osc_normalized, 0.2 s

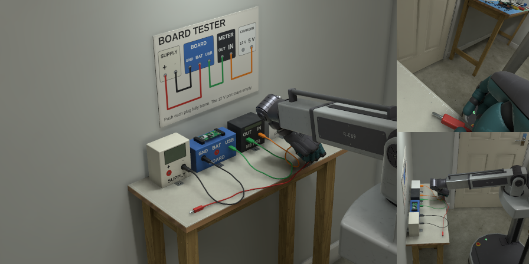R 560 -243 12, 11 -31 -94, -97 -23 -4, 5, tips 18 31 104, 18 64 105, 6 36 87, -9 31 78, -18 32 70. Base. Camera -550 1185 1041, 67 -58 -46, -67 -74 -4

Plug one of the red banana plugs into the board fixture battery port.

[-0.001, -0.007, -0.049, 0.000, 0.000, 0.000, 0.89, 0.000, 0.000, 0.000, 0.000, 0.000, 0.000, 0.000, 0.000, 0.000, 0.000, 0.000, 0.000, 0.000, 0.000, 0.000, 0.000, 0.000, 0.000]
